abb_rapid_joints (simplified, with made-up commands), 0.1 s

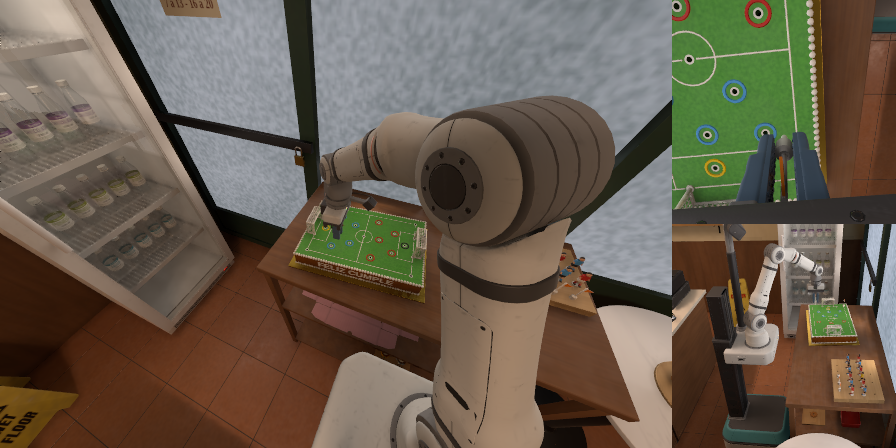R joints -45 20 105 0 55 130, 413 347 171, 0 -1 -100, -100 -8 1, 13. Torso joints 527. Base. Camera -2 181 679, 64 26 -72, 38 -92 0
MoveAbsJ [-44.6,20.3,105.4,-0.3,54.9,129.9], v10, fine, tool0;
g_MoveTo 13.2;
Set_torso [526.9];
Set_base [0.0,0.0,0.0];

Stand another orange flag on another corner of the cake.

MoveAbsJ [-50.5,25.7,98.9,0.3,55.8,135.1], v400, fine, tool0;
g_MoveTo 10.1;
